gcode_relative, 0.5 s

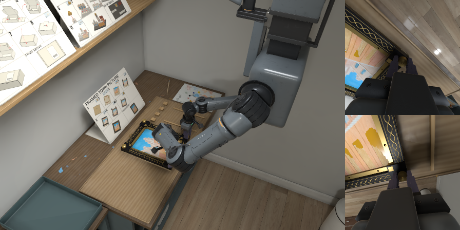R 395 -113 57, 0 -1 -100, -6 -100 1, 25. L 396 125 57, 0 0 -100, -51 86 0, 25. Base. Camera -34 1069 1370, 30 -67 -68, -90 -43 2

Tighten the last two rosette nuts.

T1 G91 G1 X-0.6 Y-0.4 Z-0.1 A0.0 B0.1 C-59.4 S0.0
T2 G91 G1 X0.0 Y0.0 Z-0.3 A-0.1 B0.1 C-59.6 S0.0
